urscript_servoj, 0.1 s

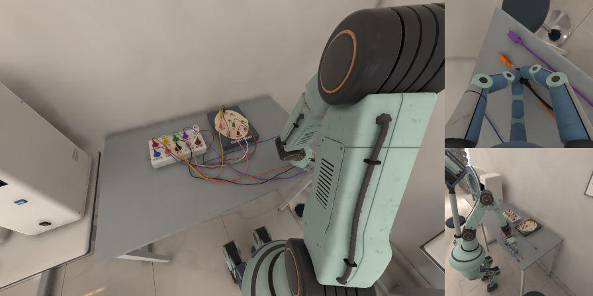R joints 26 18 138 -100 36 -20, 259 -318 43, 0 -70 -71, 0 71 -70, 4, tips 0 -6 145, 11 4 146, -12 4 146. Torso joints 208. Base. Head -22 52. Camera 46 182 629, 57 -23 -79, -37 -93 0
servoj([0.4516, 0.3121, 2.4117, -1.7407, 0.6239, -0.3458])
rq_move(248)
set_thumb([0.000, -0.006, 0.145])
set_index([0.011, 0.004, 0.146])
set_middle([-0.012, 0.004, 0.146])
set_torso([0.208])
set_base([0.000, 0.000, 0.0000])
set_head([-0.3823, 0.9084])

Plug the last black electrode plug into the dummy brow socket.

servoj([0.4458, 0.2793, 2.4133, -1.6911, 0.6228, -0.4008])
rq_move(255)
set_thumb([0.000, 0.003, 0.140])
set_index([-0.007, -0.004, 0.136])
set_middle([0.005, -0.003, 0.136])
